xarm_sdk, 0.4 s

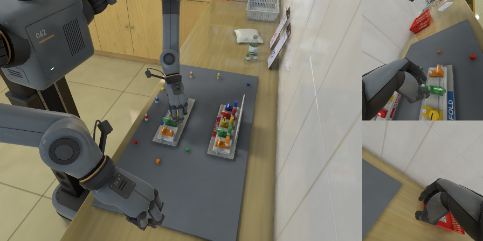R 611 -352 251, 1 1 -100, 100 3 1, 28, tips 17 24 123, 25 68 125, 6 69 124, -13 40 67. L 470 111 82, 0 -1 -100, -68 73 -1, 23, tips 17 -27 124, 25 -66 124, 6 -66 124, -13 -40 66. Base. Camera 786 -546 755, -29 66 -69, 92 40 0
right.set_servo_cartesian([610.8, -351.6, 251.0, 179.5, -0.4, 91.9])
right.set_gripper_position(244)
right.move_thumb(16.7, 24.5, 123.3)
right.move_index(25.5, 68.4, 125.1)
right.move_middle(5.6, 68.7, 124.5)
right.move_ring(-13.1, 40.2, 66.5)
left.set_servo_cartesian([470.0, 111.4, 82.2, -179.5, -0.6, -137.1])
left.set_gripper_position(201)
left.move_thumb(16.8, -27.2, 123.6)
left.move_index(25.3, -66.5, 124.4)
left.move_middle(5.6, -66.2, 124.4)
left.move_ring(-13.1, -40.2, 66.4)
base.move(0.0, 0.0, 0.0)

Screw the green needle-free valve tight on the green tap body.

right.set_servo_cartesian([611.1, -351.9, 250.6, 179.5, -0.4, 91.9])
right.set_gripper_position(245)
right.move_thumb(16.6, 24.5, 123.2)
right.move_index(25.4, 68.5, 125.0)
right.move_middle(5.6, 68.8, 124.4)
right.move_ring(-13.3, 39.8, 66.3)
left.set_servo_cartesian([469.2, 110.3, 81.1, -179.9, -0.3, -85.3])
left.set_gripper_position(203)
left.move_thumb(16.9, -27.0, 123.6)
left.move_index(25.3, -66.6, 124.4)
left.move_middle(5.6, -66.9, 124.4)
left.move_ring(-13.3, -40.3, 65.7)
